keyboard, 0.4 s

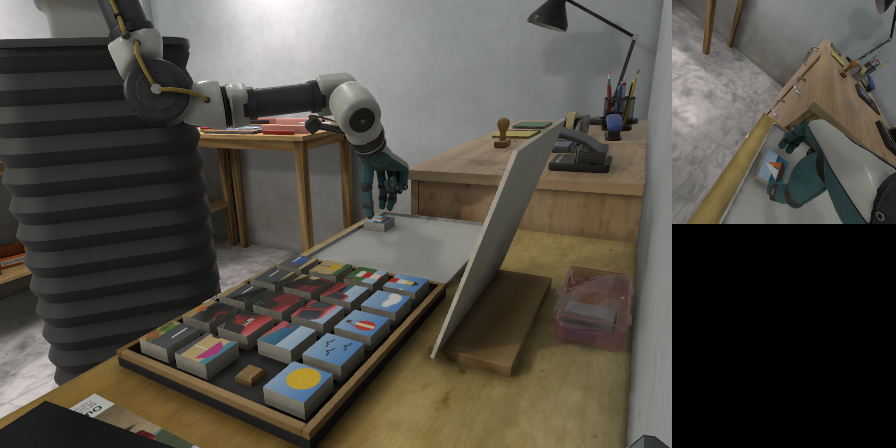R 72 245 898, 0 100 0, 53 1 85, 51, tips 15 14 124, 24 80 125, 6 80 126, -10 40 66, -21 39 60. Base. Camera 292, -2 29 96, 100 5 0

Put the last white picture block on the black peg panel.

> a1 s1
